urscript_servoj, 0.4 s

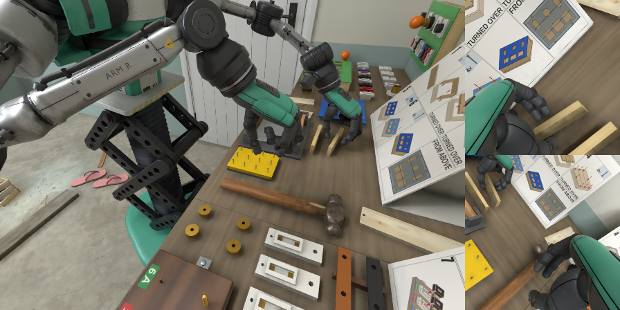R joints 42 62 -32 127 58 -75 27, 466 -192 942, 0 0 -100, 92 39 0, 24, tips 15 27 125, 24 67 126, 6 66 125, -10 40 66, -21 39 60. L joints 79 36 -87 90 45 -57 54, 598 79 829, 1 0 -100, -98 21 -1, 30, tips 15 -24 124, 24 -69 126, 6 -69 125, -10 -40 66, -22 -39 60. Torso joints 236. Base. Camera 536 -516 1185, -32 72 -62, 92 39 -2
servoj([0.7372, 1.0846, -0.5589, 2.2249, 1.0171, -1.3061, 0.4732]) # right
rq_move(192) # right
set_thumb([0.015, 0.027, 0.125]) # right
set_index([0.024, 0.067, 0.126]) # right
set_middle([0.006, 0.066, 0.125]) # right
set_ring([-0.010, 0.040, 0.066]) # right
set_little([-0.021, 0.039, 0.060]) # right
servoj([1.3779, 0.6199, -1.5108, 1.5794, 0.7822, -1.0029, 0.9412]) # left
rq_move(175) # left
set_thumb([0.015, -0.024, 0.124]) # left
set_index([0.024, -0.069, 0.126]) # left
set_middle([0.006, -0.069, 0.125]) # left
set_ring([-0.010, -0.040, 0.066]) # left
set_little([-0.022, -0.039, 0.060]) # left
set_torso([0.236])
set_base([0.000, 0.000, 0.0000])

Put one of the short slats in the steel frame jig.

set_thumb([0.015, 0.028, 0.125]) # right
set_index([0.024, 0.066, 0.126]) # right
set_little([-0.021, 0.039, 0.059]) # right
servoj([1.3773, 0.6197, -1.5107, 1.5783, 0.7819, -1.0018, 0.9408]) # left
rq_move(203) # left
set_thumb([0.015, -0.029, 0.124]) # left
set_index([0.024, -0.063, 0.126]) # left
set_middle([0.006, -0.064, 0.125]) # left
set_ring([-0.010, -0.041, 0.066]) # left
set_little([-0.021, -0.040, 0.059]) # left
set_base([0.000, 0.000, -0.0003])
